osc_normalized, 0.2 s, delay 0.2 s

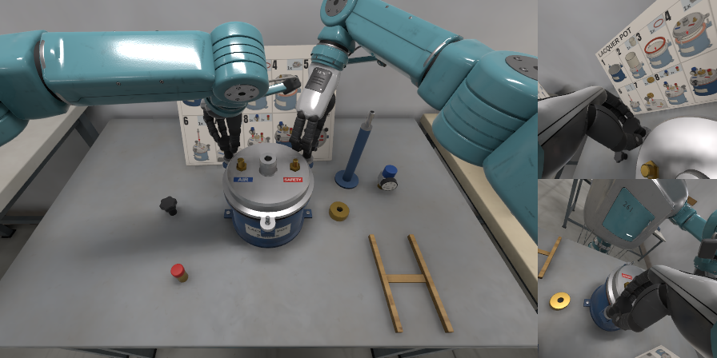R 556 -85 948, 0 0 -100, -83 56 0, 31, tips 15 23 124, 22 69 126, 4 69 126. L 558 85 947, 0 0 -100, -81 -59 0, 31, tips 15 -23 125, 21 -69 126, 4 -69 126. Base. Head 0 50. Camera 178 0 1278, 64 0 -77, 0 -100 0

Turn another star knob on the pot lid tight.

[0.000, 0.000, 0.000, -0.002, 0.000, -0.154, 0.74, 0.017, 0.184, -0.073, 0.000, -0.122, -0.048, 0.006, -0.066, -0.031, 0.001, 0.001, -0.001, 0.000, 0.000, -0.142, 0.75, 0.022, -0.172, -0.089, -0.001, 0.116, -0.046, 0.000, 0.065, -0.021, 0.000, 0.000, 0.000, 0.000, 0.000]
